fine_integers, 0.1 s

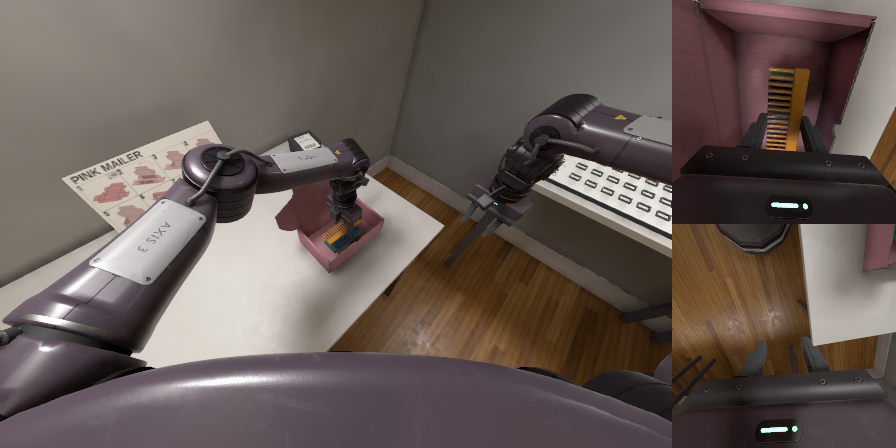R 467 -369 209, 0 0 -100, 80 61 0, 50. L 559 -27 75, -1 0 -100, -75 -66 1, 47. Base. Head 0 54. Camera 130 -4 690, 58 0 -82, 0 -100 0
46727,-36935,20889,-13933,-28125,30,4999,55851,-2662,7508,28588,-12892,-126,4721,0,0,0,3,9481

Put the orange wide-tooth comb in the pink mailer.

46731,-36926,20883,-13933,-28126,49,4999,55832,-2587,5507,28622,-12909,-21,6121,1,2,-1,7,9482
